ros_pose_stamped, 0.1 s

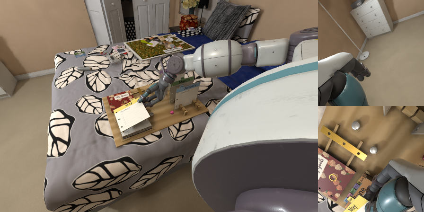R 548 -491 796, 55 79 -28, -14 -24 -96, 0, tips 21 50 153, 33 68 154, 9 68 154. L 788 338 1074, 0 0 -100, -100 0 0, 119, tips 22 14 152, 30 -130 154, 6 -130 154. Base. Head -60 45. Camera 202 -70 1297, 35 -61 -71, -87 -50 0
right_pose: {position: {x: 0.5477, y: -0.4909, z: 0.7960}, orientation: {x: -0.766, y: 0.228, z: -0.186, w: 0.571}}
right_gripper: {position: 0.0000}
right_thumb: {thumb_x: 0.0208, thumb_y: 0.0499, thumb_z: 0.1529}
right_index: {index_x: 0.0328, index_y: 0.0682, index_z: 0.1545}
right_middle: {middle_x: 0.0088, middle_y: 0.0677, middle_z: 0.1543}
left_pose: {position: {x: 0.7884, y: 0.3381, z: 1.0740}, orientation: {x: 0.707, y: -0.707, z: 0.000, w: 0.000}}
left_gripper: {position: 0.1190}
left_thumb: {thumb_x: 0.0215, thumb_y: 0.0137, thumb_z: 0.1519}
left_index: {index_x: 0.0299, index_y: -0.1296, index_z: 0.1536}
left_middle: {middle_x: 0.0058, middle_y: -0.1301, middle_z: 0.1545}
base: {forward: 0.0000, left: 0.0000, turn_left: 0.000}
head: {pan: -1.048, tilt: 0.784}

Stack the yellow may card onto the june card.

right_pose: {position: {x: 0.5478, y: -0.4911, z: 0.7892}, orientation: {x: -0.766, y: 0.228, z: -0.186, w: 0.571}}
right_gripper: {position: 0.0005}
right_thumb: {thumb_x: 0.0231, thumb_y: 0.0675, thumb_z: 0.1465}
right_index: {index_x: 0.0318, index_y: 0.0609, index_z: 0.1519}
right_middle: {middle_x: 0.0082, middle_y: 0.0597, middle_z: 0.1505}
left_pose: {position: {x: 0.7885, y: 0.3383, z: 1.0742}, orientation: {x: 0.707, y: -0.707, z: 0.000, w: 0.000}}
base: {forward: -0.0002, left: 0.0000, turn_left: 0.000}
head: {pan: -1.046, tilt: 0.785}
